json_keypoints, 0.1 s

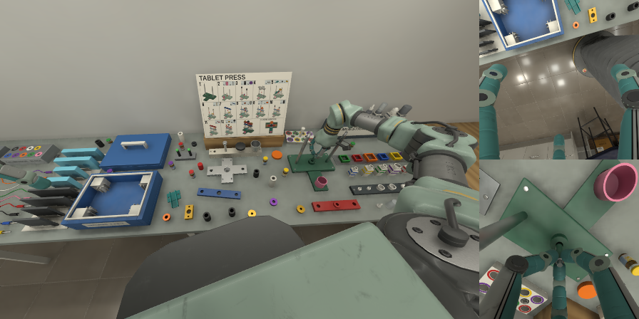R 464 -542 86, 1 2 -100, 10 100 2, 6, tips 0 -10 146, 10 6 146, -11 6 146. L 329 329 451, 0 0 -100, 0 -100 0, 142, tips 0 82 147, 71 -41 147, -71 -41 147. Base. Camera 97 -25 681, 59 -20 -78, -31 -95 0
{"right": {"points": [463.3, -544.2, 206.1, 462.7, -555.1, 85.9, 465.2, -529.2, 86.3], "thumb": [0.0, -9.8, 146.1], "index": [9.5, 5.5, 146.4], "middle": [-10.5, 6.5, 145.9]}, "left": {"points": [328.8, 328.7, 571.1, 328.7, 247.7, 451.0, 328.4, 409.8, 451.2], "thumb": [0.0, 82.0, 146.6], "index": [71.1, -41.1, 146.5], "middle": [-71.1, -41.0, 146.5]}, "base": [0.0, 0.0, 0.000]}

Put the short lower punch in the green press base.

{"right": {"points": [463.7, -544.2, 198.5, 463.5, -551.4, 78.3, 465.4, -531.5, 78.7], "thumb": [0.0, 2.0, 139.1], "index": [-6.5, -4.1, 135.5], "middle": [6.2, -1.0, 135.9]}, "left": {"points": [328.7, 328.7, 571.1, 328.7, 247.7, 451.0, 328.4, 409.8, 451.1]}, "base": [0.0, 0.1, 0.000]}
